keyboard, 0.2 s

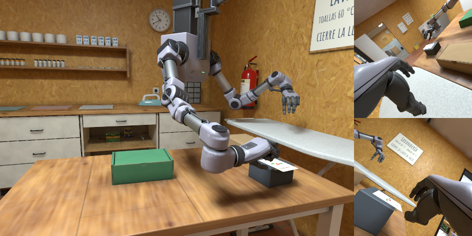R 312 259 687, 74 61 27, 58 -79 21, 35, tips 15 22 125, 23 72 125, 5 72 126, -11 40 66, -27 37 59. L 630 168 1211, -3 97 -24, 12 24 96, 82, tips 15 2 124, 25 -95 125, 5 -95 125, -11 -40 66, -27 -37 59. Base. Camera 380, 0 17 98, 100 -2 0

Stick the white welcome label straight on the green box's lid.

R> f16 x1 L> f15 x1
